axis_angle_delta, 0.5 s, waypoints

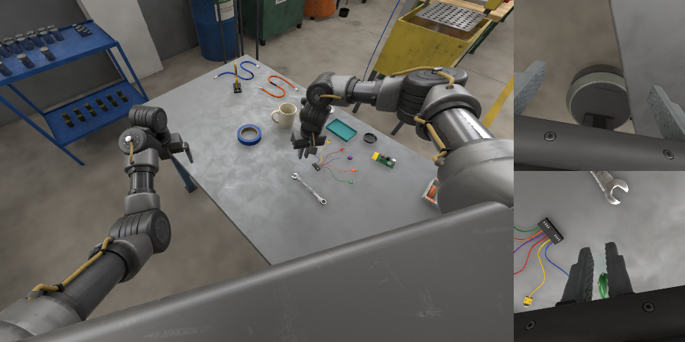R 547 -323 81, 0 0 -100, 9 100 0, 15. L 613 157 117, 0 0 -100, 0 -100 0, 110. Base. Camera 118 -20 724, 53 -14 -84, -26 -97 0

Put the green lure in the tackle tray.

right position: 0.0 0.2 0.1; rotation: -0.51 -0.60 -0.61 0.4; gripper: 0.8
left position: -0.1 0.2 0.0; rotation: -0.79 -0.61 0.02 0.1
base: -0.9 0.1 -8.0
